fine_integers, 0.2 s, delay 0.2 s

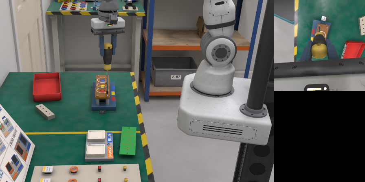R 449 69 236, 1 0 -100, 85 53 1, 31. Base. Camera 135 1241 691, 15 -88 -45, -98 -19 4
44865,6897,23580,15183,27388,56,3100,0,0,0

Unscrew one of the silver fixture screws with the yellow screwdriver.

44743,6863,22956,22897,21366,89,0,-3,0,2
